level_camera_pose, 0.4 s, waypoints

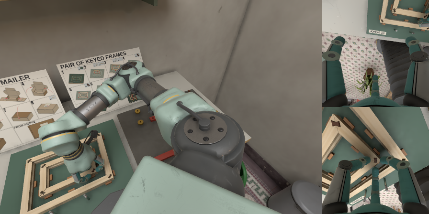R -258 565 237, 2 100 4, 70 2 -71, 26, tips 0 -22 147, 18 11 147, -17 10 147. L -416 340 13, 0 100 0, 42 0 91, 142, tips 0 82 147, 71 -41 147, -71 -41 147. Base. Head -65 44. Camera 619, 0 70 72, 100 0 0
R435641309502600504570502429026t500500500i500500500m500500500 L396585253500600500542500591142t500500500i500500500m500500500 B500500500 E500500

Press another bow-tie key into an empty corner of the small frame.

R435640310502600504571502429023t500503500i499499500
